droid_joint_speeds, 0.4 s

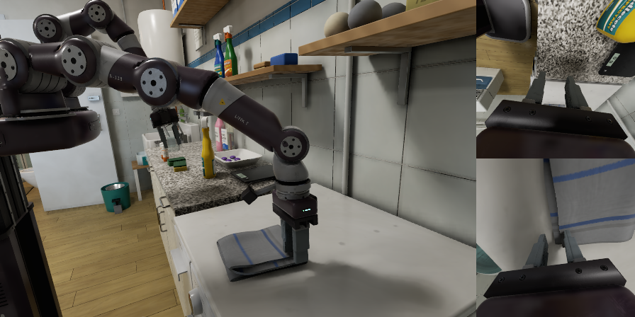R joints 36 92 4 29 -3 53 -28, 511 -526 41, 0 -5 -100, 11 99 -5, 34. L joints -15 0 62 94 41 16 -114, 381 61 202, 14 -22 -96, 99 0 14, 40. Torso joints 876. Camera 233 -906 357, 38 89 -24, 91 -41 -6

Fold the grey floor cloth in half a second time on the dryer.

[0.14, -0.66, 0.08, 0.80, 0.06, -0.18, -0.23, 0.26, 0.00, -0.02, 0.07, -0.05, -0.01, 0.00, 0.01, 0.58, 0.007]
